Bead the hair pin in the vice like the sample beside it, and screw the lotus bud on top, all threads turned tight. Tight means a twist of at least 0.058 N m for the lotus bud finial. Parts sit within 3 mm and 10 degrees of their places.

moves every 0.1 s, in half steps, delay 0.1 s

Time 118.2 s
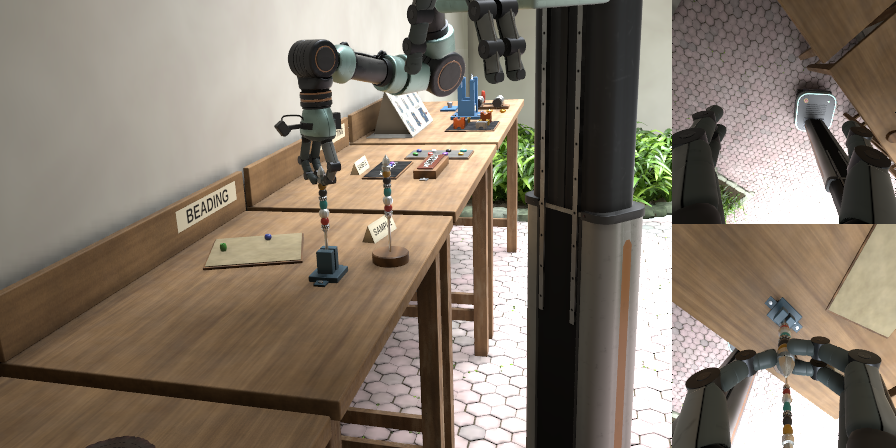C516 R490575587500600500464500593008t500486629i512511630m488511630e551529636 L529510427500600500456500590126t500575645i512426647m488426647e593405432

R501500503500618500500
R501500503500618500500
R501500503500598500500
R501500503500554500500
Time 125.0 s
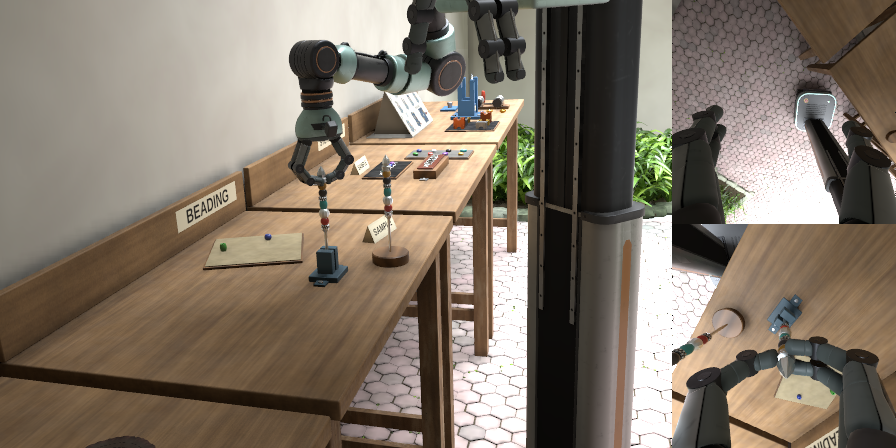C516 R490575588500600500404500471006t500487629i512509630m488511630e552528637 L529510427500600500456500590126t500575645i512426647m488426647e593405432

R499498502500622500500
R499498502500620500500
R499498502500622500500
R499498502500620500500
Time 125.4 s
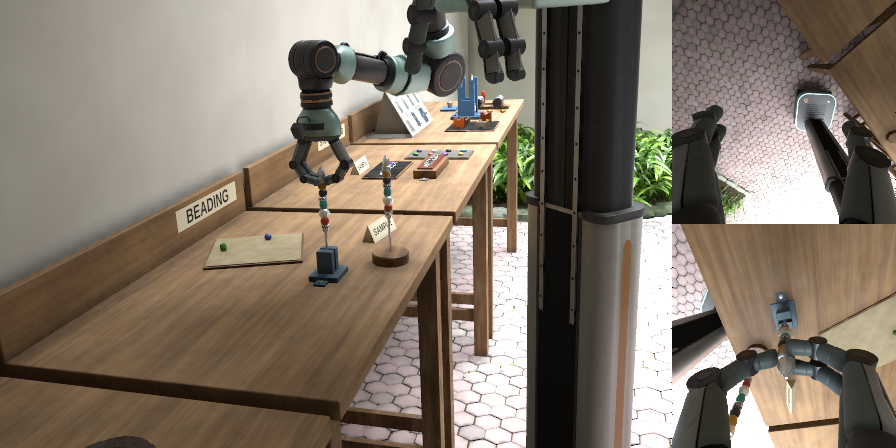C516 R490575587500600500421500562006t500487629i512509630m488511630e552529636 L529510427500600500456500590126t500575645i512426647m488426647e593405432

R501498503500622500500
R501498503500620500500
R501498503500620500500
R503498503500620500500m500490495
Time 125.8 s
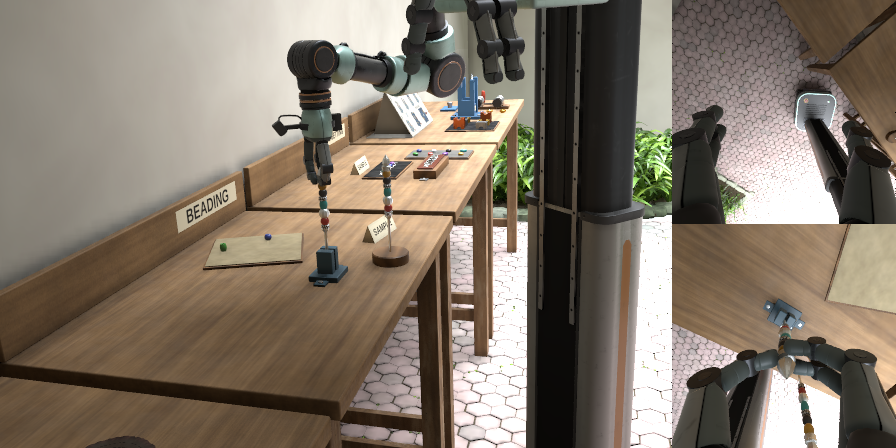C516 R489575587500600500495500600006t500487629i512508629m488512630e552529635 L528510427500600500456500590126t500575645i512426647m488426647e593405432

R503498503499622502500
R503498503499600502500
R505498504500556500500
R506498502
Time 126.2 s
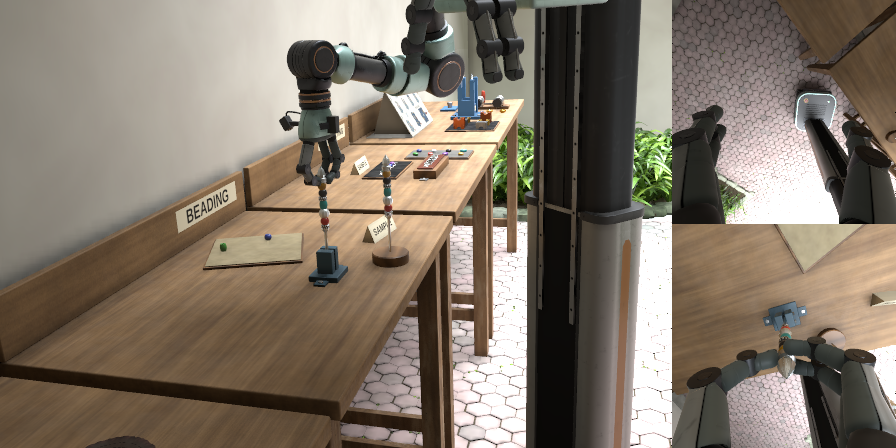C516 R489575587500600500558500582006t500487629i512507629m488512630e551529636 L528510427500600500456500590126t500575645i512426647m488426647e593405432

hold
hold
Rt500506497i500498499m500494497
Rt500501500i500499500m500499500
Rt500499500i500501500m500501500
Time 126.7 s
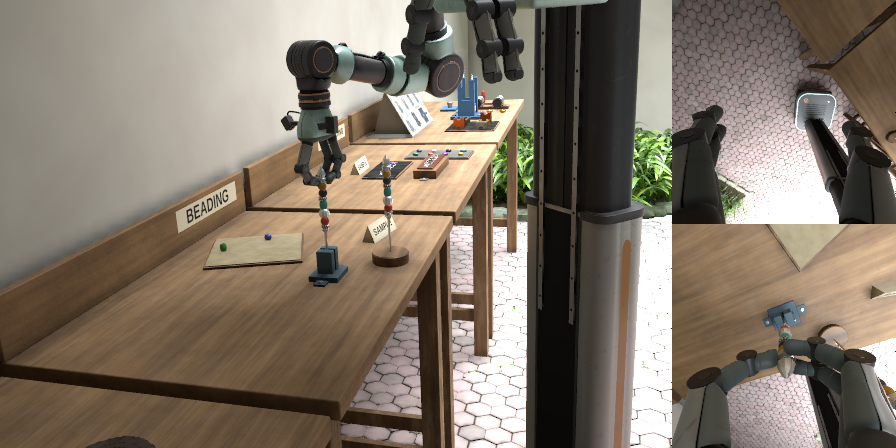C516 R489575587500600500559500581006t500487629i512508630m488512630e551529636 L528510427500600500456500590126t500575645i512426647m488426647e593405432

R506498502498488499500t500497500i500503500m500503500
R506498500498448499500t500497499i500504499m500504499
R506500500500406500500
R504500500499384502500m500501500
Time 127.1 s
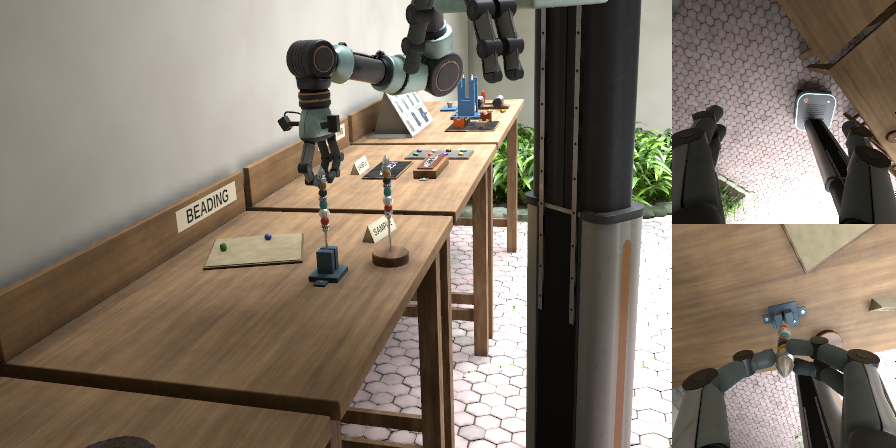C516 R490575587500600500529500596014t500483629i512511629m488516630e551529636 L529510428500600500456500590126t500575645i512426647m488426647e593405432

R504498501499378502500i500501500
R502498501500376500500
R501498503500376500500
R501498503500378500500
